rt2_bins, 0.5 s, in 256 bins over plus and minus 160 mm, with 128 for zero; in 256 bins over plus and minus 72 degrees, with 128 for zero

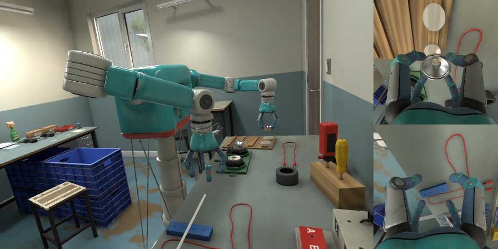R 304 -404 152, -1 -2 -100, 35 -94 1, 71, tips 0 -42 123, 42 0 123, 0 42 123, -42 0 123. L 497 230 114, -4 -3 -100, 79 62 -5, 56, tips 0 34 123, 35 0 123, 0 -35 123, -35 0 123. Base. Camera 471 -1023 453, -31 92 -23, 95 29 -13

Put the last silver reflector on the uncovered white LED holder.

0 128 128 128 128 128 128 112 128 128 128 128 128 128 128 128 128 128 128 128 73 31 142 125 132 91 172 128 128 128 128 128 128 128 128 128 128 128 128 128 128 128
